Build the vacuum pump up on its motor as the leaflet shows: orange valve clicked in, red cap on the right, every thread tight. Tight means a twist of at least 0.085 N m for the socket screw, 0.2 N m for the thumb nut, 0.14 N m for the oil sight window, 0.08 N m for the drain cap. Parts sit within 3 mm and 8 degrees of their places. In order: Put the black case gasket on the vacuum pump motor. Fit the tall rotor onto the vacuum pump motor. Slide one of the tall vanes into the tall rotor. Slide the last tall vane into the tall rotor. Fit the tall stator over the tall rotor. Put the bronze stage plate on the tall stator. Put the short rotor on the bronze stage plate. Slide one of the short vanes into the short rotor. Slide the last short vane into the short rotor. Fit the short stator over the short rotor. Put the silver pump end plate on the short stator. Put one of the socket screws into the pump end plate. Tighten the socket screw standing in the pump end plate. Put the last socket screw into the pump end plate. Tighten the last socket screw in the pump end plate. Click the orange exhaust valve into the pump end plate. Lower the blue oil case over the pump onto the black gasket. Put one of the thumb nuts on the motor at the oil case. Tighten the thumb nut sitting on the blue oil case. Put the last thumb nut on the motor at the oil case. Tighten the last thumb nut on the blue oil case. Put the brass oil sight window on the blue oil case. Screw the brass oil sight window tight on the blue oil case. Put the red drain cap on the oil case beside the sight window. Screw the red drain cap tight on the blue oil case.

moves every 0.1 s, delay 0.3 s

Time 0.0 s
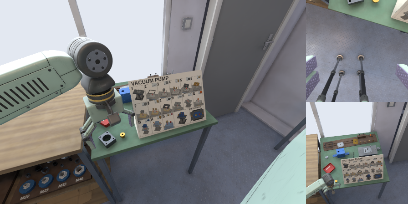C538 R468581313500600500582500557120e409540248 E465538

hold
R500497500
R500490500e500491500
R500484500e500483500
R500482500e500480500
R500486500e500485500
Re500492500
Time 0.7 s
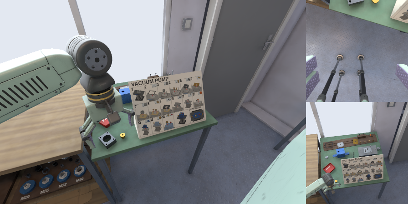C538 R468580313500600500582500557120e409541248 E465538

hold
hold
hold
hold
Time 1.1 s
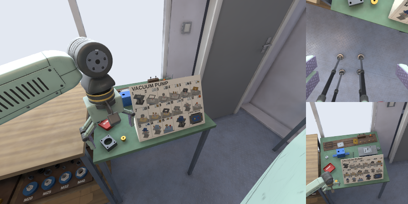C538 R468581313500600500582500557119e409540248 E465538

hold
R502498501500500499500
R507494502500498498500e500501506
R514488504500497496500e500502512
R521483505500496493500e501503518
R528477506499494491500e502503523
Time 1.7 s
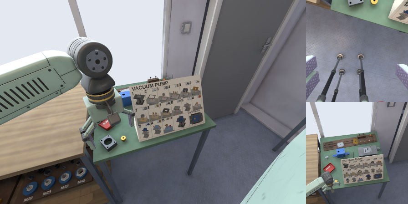C538 R468581313500600500582500557119e409539248 E465538

R535470505498493488500e504503528
R540464503497493486500e505504533
R544458499495493484500e507506538
R545453494492493483500e510507542
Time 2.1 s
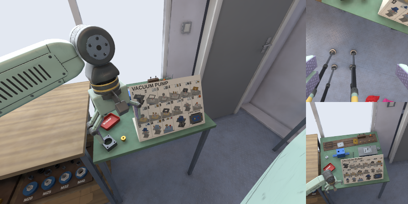C538 R477574315509600500578493562119e410540255 E465538

R546447488488494482500e514507544
R545440482484496481500e518507547
R539437476481498482500e522509549
R533434471478500483500e526511550
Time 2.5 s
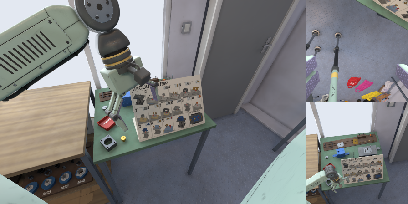C538 R494557315530595495568482571119e413542270 E465538

R523435468475502485500e530511548
R513433466472506487500e534511546
R501435468471509490500e537511544
R491439471471512493500e539510541
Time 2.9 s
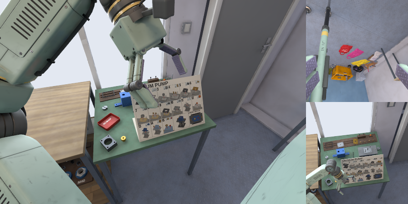C538 R511531306553581474561485578119e422544290 E465538

R482445477472515496500e541510537
R476450484473517499500e542510533
R472457493475518502500e542509529
R469464500478519503500e541509525
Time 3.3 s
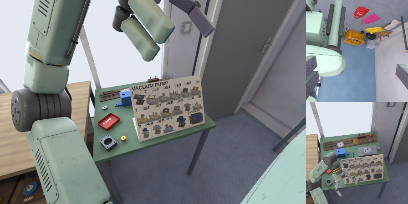C538 R512504292558557441568506573119e437547307 E465538

R469471505481519504500e539509521
R472477510484518504500e536508517
R476483512487517504500e530507513
R480488513490514504500e526505510
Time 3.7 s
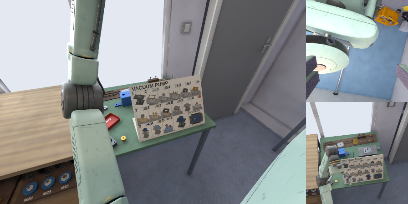C538 R501485288539532414583529548119e454550319 E465538

R485492512492511503500e520503508
R490495509495508502500e514503505
R494498505497505502500
hold
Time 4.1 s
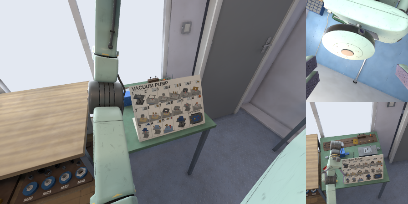C538 R490478293517516403588541522120e466553324 E465538

hold
hold
hold
R498499498501502500500
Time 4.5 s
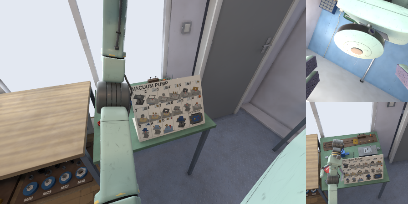C538 R487476296509511401589544513119e470554326 E465538

R492499492502504501500e507498501
R484499484504508503500e509497501
R474500477506511506500e511497501
R465502472509515508500e518494502
R455507471513517509500e522493501
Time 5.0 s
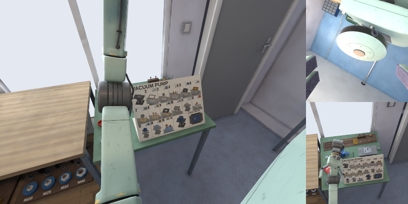C538 R485476293505513401589545510119e471553326 E465538

R446514472517519510500e525491501
R439523478521519510500e527491500
R433533487526519510500e531491499
R432545498531517509500e533491498
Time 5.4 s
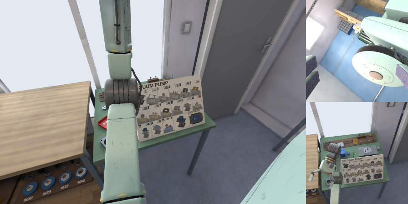C538 R469478282482527405584554500119e477551326 E465538

R436554511534514506500e534491497
R441563524536511503500e535492496
R451570536537507500500e536491494
R464574545537503496500e536493493
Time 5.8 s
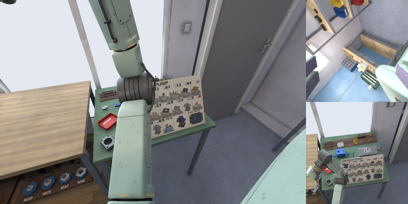C538 R442493278456555429576565504119e489547326 E465538

R478575551536499491500e535491491
R492574553533496488500e533491490
R504568551528493486500e530493490
R512562547523492485500e526494490
